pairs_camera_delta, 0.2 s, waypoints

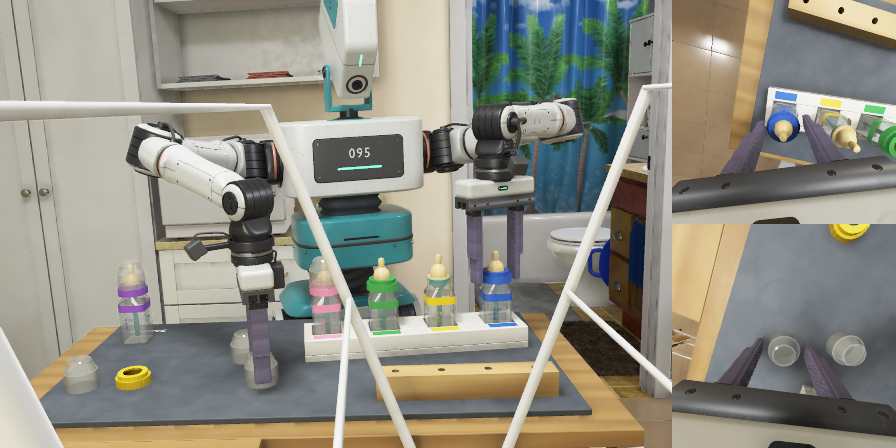R -118 218 979, 5 98 19, -21 -17 96, 70. L 276 86 1093, 5 98 18, -94 11 -33, 63. Base. Camera 1285, -5 -98 -18

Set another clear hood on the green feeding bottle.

R: position x=+0 y=+2 z=+0 grip=-22 | L: rotation rx=-1.4 ry=-28.5 rz=-5.3 | base forward=+0 left=+0 turn_left=+0.0
